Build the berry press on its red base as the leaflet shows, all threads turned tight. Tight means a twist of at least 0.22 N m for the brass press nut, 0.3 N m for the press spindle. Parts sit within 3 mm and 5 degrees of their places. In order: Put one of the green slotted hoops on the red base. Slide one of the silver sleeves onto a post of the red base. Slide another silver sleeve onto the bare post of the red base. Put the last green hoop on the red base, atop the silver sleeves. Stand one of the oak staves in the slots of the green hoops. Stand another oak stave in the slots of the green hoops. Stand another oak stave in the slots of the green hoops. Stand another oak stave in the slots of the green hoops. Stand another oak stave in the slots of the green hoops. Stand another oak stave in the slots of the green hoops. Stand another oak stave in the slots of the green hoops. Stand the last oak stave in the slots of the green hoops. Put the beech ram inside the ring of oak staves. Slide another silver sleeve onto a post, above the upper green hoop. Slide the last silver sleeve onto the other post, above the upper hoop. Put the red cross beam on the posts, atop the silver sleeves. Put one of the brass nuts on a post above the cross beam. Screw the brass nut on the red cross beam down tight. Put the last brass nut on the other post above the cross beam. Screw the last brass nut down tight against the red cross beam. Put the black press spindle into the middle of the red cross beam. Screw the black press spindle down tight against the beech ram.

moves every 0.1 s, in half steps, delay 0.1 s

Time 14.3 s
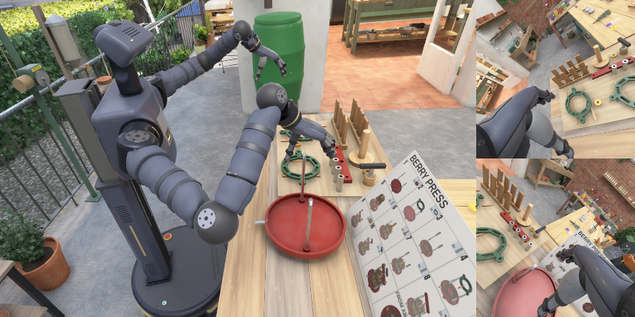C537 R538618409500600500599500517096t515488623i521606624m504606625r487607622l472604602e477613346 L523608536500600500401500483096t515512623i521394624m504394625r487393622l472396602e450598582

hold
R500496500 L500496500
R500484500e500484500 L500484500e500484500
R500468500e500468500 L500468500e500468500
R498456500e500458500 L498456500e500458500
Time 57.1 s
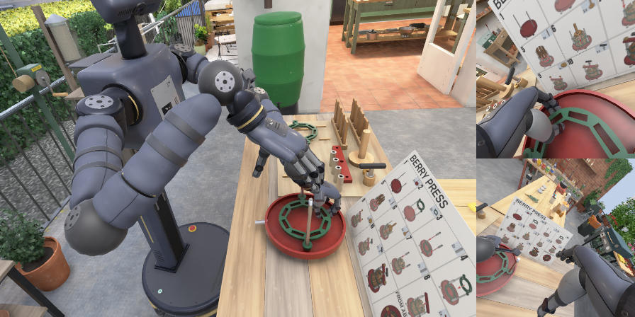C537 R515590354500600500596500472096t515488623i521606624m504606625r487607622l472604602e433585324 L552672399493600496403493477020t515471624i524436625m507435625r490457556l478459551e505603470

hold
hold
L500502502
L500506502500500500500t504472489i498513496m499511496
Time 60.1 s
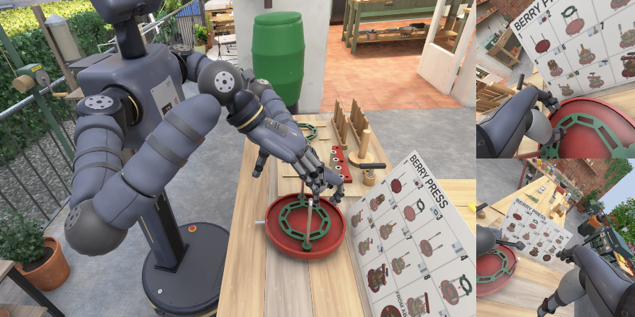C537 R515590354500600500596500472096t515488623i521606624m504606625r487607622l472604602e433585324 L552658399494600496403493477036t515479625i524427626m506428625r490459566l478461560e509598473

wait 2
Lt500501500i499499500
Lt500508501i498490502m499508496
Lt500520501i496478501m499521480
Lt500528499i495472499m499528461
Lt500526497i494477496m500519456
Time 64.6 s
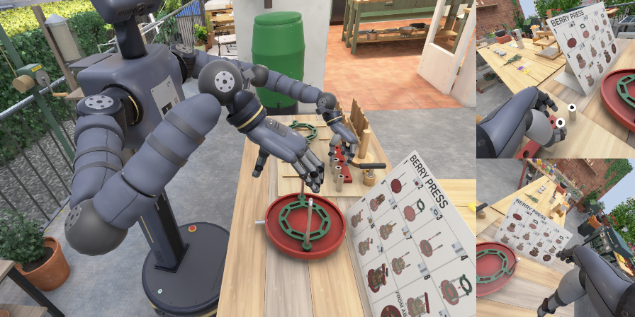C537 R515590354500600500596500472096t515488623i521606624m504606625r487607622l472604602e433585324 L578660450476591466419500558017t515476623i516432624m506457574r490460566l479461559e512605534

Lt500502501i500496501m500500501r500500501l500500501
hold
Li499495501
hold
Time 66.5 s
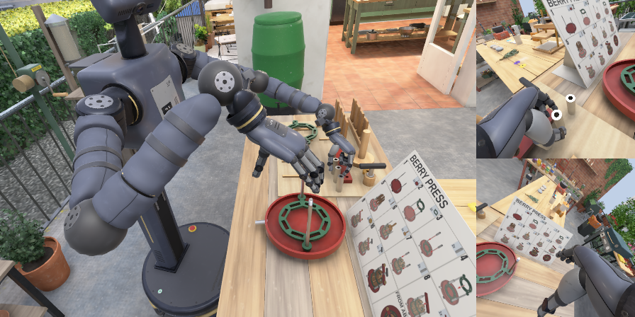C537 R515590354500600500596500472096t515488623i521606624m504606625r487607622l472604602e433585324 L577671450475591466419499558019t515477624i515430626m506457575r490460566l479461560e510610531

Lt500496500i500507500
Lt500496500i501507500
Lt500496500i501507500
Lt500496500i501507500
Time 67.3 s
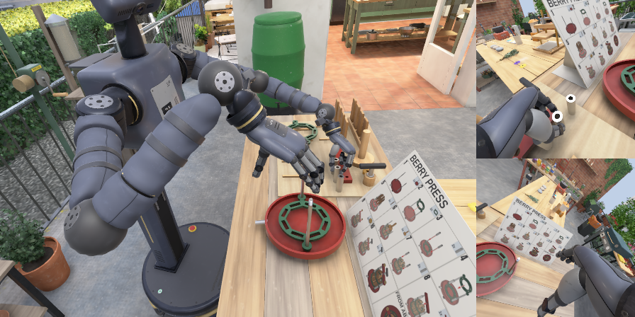C537 R515590354500600500596500472096t515488623i521606624m504606625r487607622l472604602e433585324 L577671450475591466419499558009t515472624i516441626m506456574r490460565l478461559e511610530

Li502512496m500500497r500500497l501499497
Lm500500497r500500497
Lm500500497l500500498
Lt502488497m500500497r500500497l500500498
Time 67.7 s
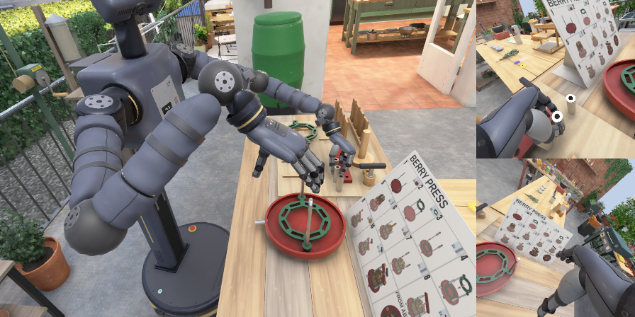C537 R515590354500600500596500472096t515488623i521606624m504606625r487607622l472604602e433585324 L577671450475591466419499558008t515471624i516441626m506456570r490460561l479460555e511610530

L500496500
L500486500m500500497r500499497l500499498
L500468500
L498438498m500500497r500499498l500499498
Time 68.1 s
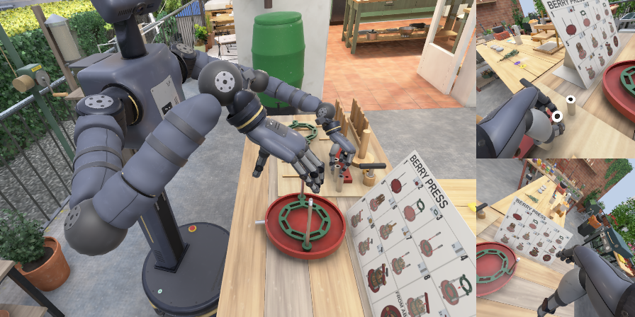C537 R515590354500600500596500472096t515488623i521606624m504606625r487607622l472604602e433585324 L577668450475591466419499558008t515471624i516441626m507456566r490459558l478459553e511608532

L496412491
L482402468m500500497r500499498l500499498e513452515
L465406438e516454499
L453420416500502500500e518462481
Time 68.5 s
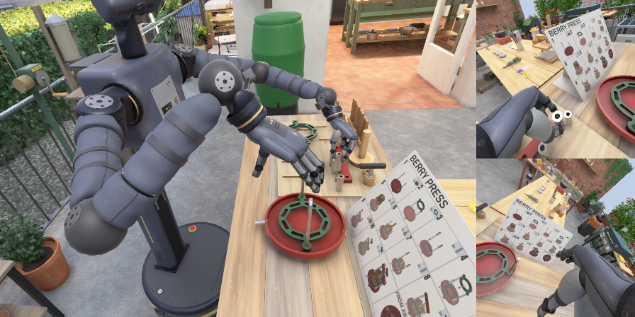C537 R515590354500600500596500472096t515488623i521606624m504606625r487607622l472604602e433585324 L574648443475591466418500558008t515471624i516441626m507456563r490458556l478458551e514599534

L446434402m500499499r499499499e519470463
L444440398e520472451
L444440398e519470443
L444438400
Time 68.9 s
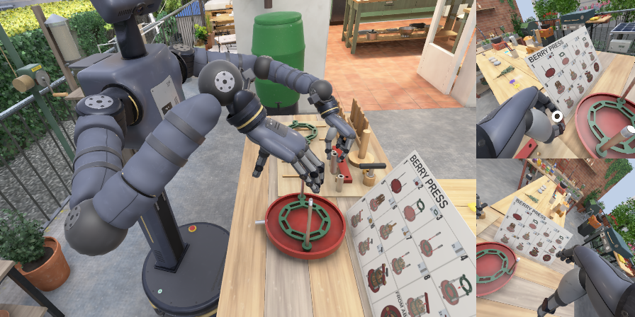C537 R515590354500600500596500472096t515488623i521606624m504606625r487607622l472604602e433585324 L562635421475591466419500559008t515471624i516441626m507455562r490458556l478458551e518593524

L444438400
L442440397
L444440398498502500500
L444438400e502464415
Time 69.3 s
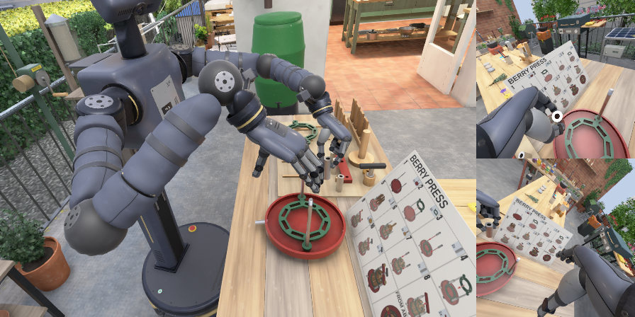C537 R515590354500600500596500472096t515488623i521606624m504606625r487607622l472604602e433585324 L549621399475590466419500559008t515471624i516441626m507455562r490457556l478458551e520587508

L444440402e497460410
L447444406e491462411
L451450415e487466420
Re502502500 L461460429
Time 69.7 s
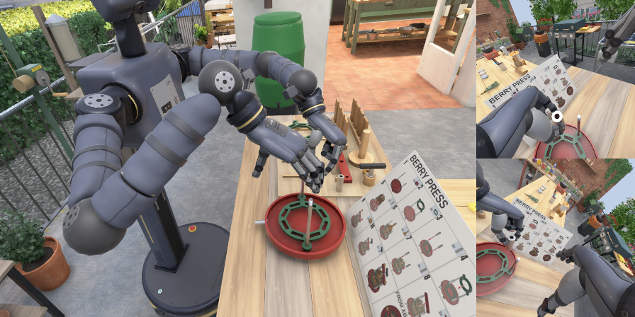C537 R515590354500600500596500472096t515488623i521606624m504606625r487607622l472604602e433585324 L538609379475590466420500559008t515471624i516441626m507455562r490457556l478458551e518578489

L472478446
L483494470
L492514490
hold
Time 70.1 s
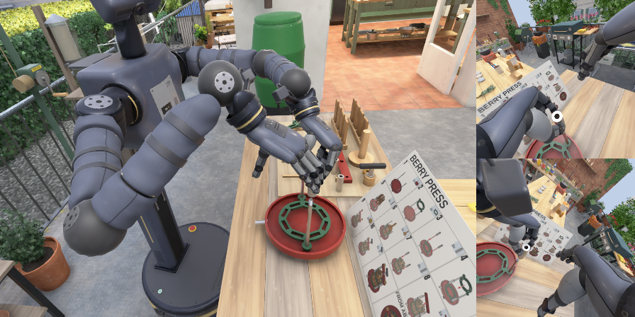C537 R514590354500600500596500472096t515488623i521606624m504606625r487607622l472604602e433585324 L534608371475590466419500559008t515471624i516441626m507455562r490457556l478458551e516577482

hold
Lt503487497i502511497r500499500
hold
hold
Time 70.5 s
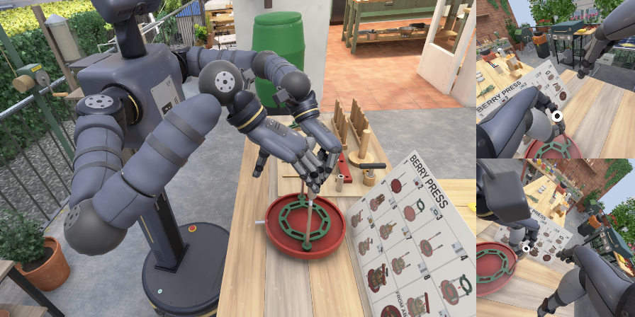C537 R515590354500600500596500472096t515488623i521606624m504606625r487607622l472604602e433585324 L534608371475590465419500559008t516470624i516440626m507455562r490457556l478458551e516577482

hold
Lt501489497i501513496
hold
L500500500
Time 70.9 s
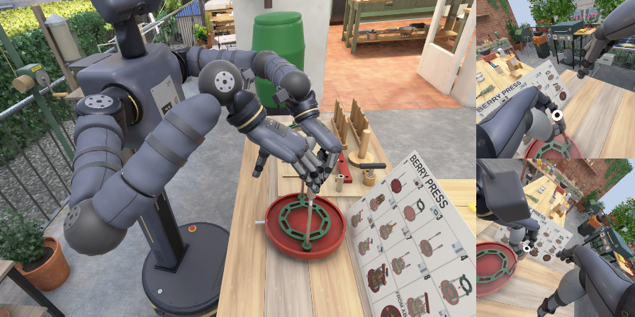C537 R515590354500600500596500472096t515488623i521606624m504606625r487607622l472604602e433585324 L534608371475590465419500559008t517470624i516440626m507455562r490457556l478458551e516577482

L500504502
L499508504
L499508504
L499506504
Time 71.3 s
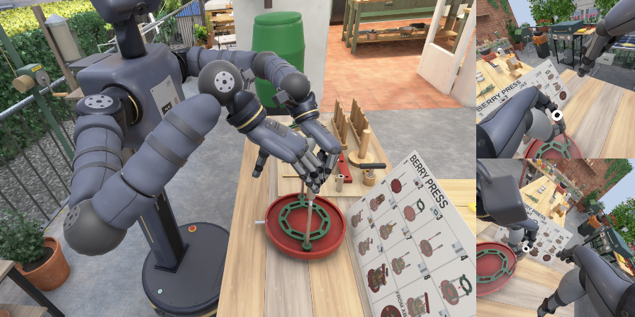C537 R515590354500600500596500472096t515488623i521606624m504606625r487607622l472604602e433585324 L534610371475590465419500559008t517470624i515440626m507455562r490457556l478458551e516578483

hold
L500504502
L500506500
L500510500
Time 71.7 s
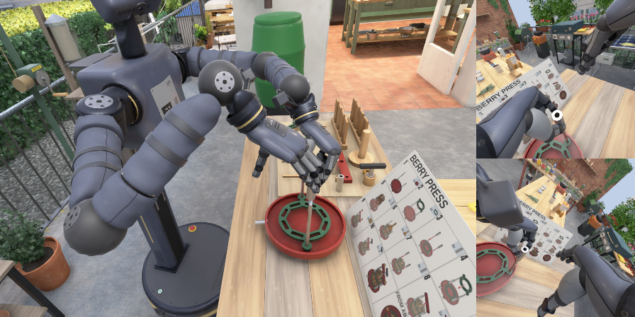C537 R515590354500600500596500472096t515488623i521606624m504606625r487607622l472604602e433585324 L534611372475590465419500559008t517470624i515440626m507455562r490457556l478458551e516578483

L500514500
L498516502t499489497
L498510502
hold
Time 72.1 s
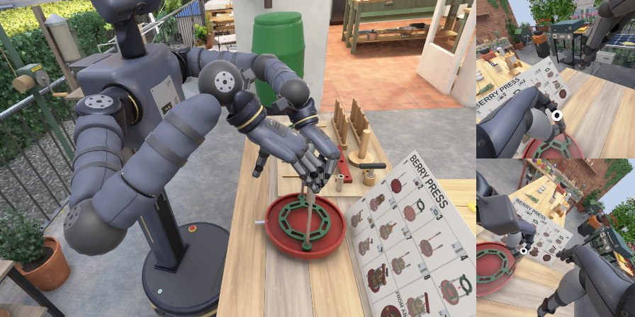C537 R515590354500600500596500472096t515488623i521606624m504606625r487607622l472604602e433585324 L534614372475590465419500559008t515470624i515440626m507455562r490457556l478458551e516580483

hold
hold
hold
L502510500
L502524498502500500500
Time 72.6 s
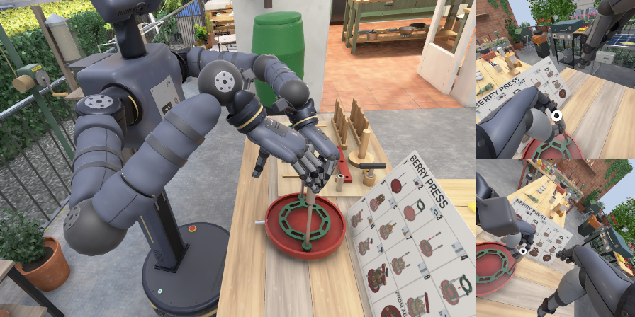C537 R515590354500600500596500472096t515488623i521606624m504606625r487607622l472604602e433585324 L534614372475590465419500559008t515470624i515440626m507455562r490457556l478458551e516580483

L500542498504500501500
L498556498504500501500
L500566500
L500570500t502489497i502513495
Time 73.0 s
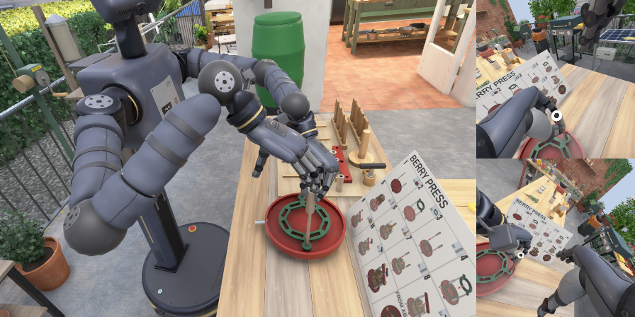C537 R515590354500600500596500472096t515488623i521606624m504606625r487607622l472604602e433585324 L534626371474591468419498559008t515470624i515440626m507455562r490457556l478458551e515586482

L500572500
L500574502e494530499
L500574502e493532497
L502572500
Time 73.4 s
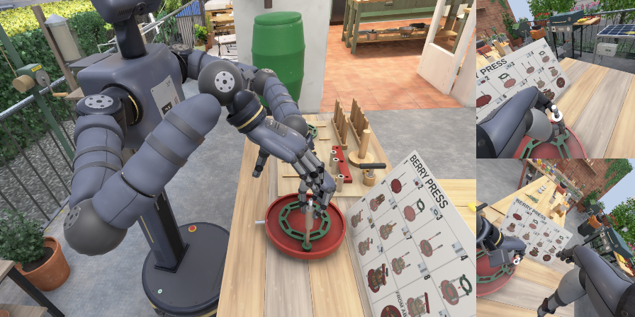C537 R515590354500600500596500472096t515488623i521606624m504606625r487607622l472604602e433585324 L534642371474591468420498559008t516471624i516440626m507455562r490457556l478458551e514594482

L500568500
L500560502
L500548502
L500534500
